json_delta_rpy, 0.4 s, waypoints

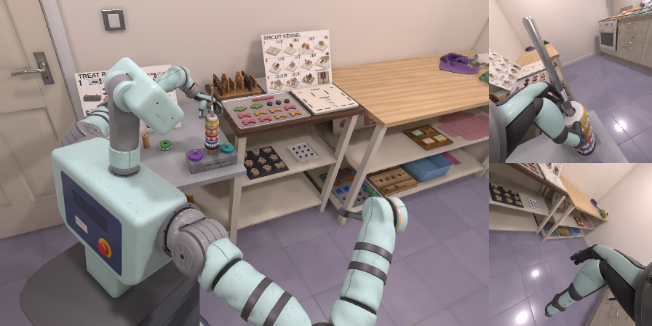R 430 -499 267, 0 0 -100, 100 0 0, 81, tips 13 -10 103, 18 89 104, 3 90 105. L 578 201 233, -20 -43 -88, -91 42 0, 25, tips 14 -14 90, 13 -66 91, 5 -37 56. Base. Camera -212 -526 942, 62 43 -65, 62 -78 8

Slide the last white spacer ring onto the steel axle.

{"right": {"position": {"x": -0.1, "y": 0.1, "z": 0.1}, "rotation": {"roll": -0.1, "pitch": 0.0, "yaw": 0.0}, "thumb": {"thumb_x": -0.1, "thumb_y": 0.1, "thumb_z": 0.0}, "index": {"index_x": 0.0, "index_y": -0.1, "index_z": 0.0}}, "left": {"position": {"x": -0.1, "y": -0.4, "z": 0.7}, "rotation": {"roll": 0.1, "pitch": 0.0, "yaw": 0.0}, "grip": 0.27, "thumb": {"thumb_x": 0.1, "thumb_y": -2.2, "thumb_z": -0.6}, "index": {"index_x": 0.1, "index_y": 2.9, "index_z": -0.6}, "middle": {"middle_x": 0.0, "middle_y": 0.0, "middle_z": -0.1}}, "base": {"forward": -0.1, "left": 0.0, "turn_left": 0.0}}
